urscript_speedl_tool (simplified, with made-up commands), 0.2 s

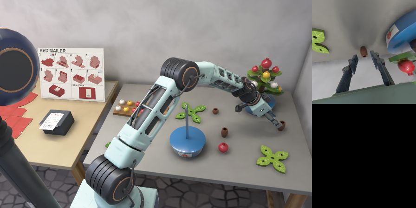R 457 818 798, 65 76 6, -9 0 100, 48. Base. Camera 890, -6 64 76, 99 10 0

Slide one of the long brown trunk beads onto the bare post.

speedl(in_tool([0.003, -0.005, 0.104, 0.00, 0.00, 0.00]), a=5)
rq_move(166)
set_base([0.000, 0.000, 0.00])
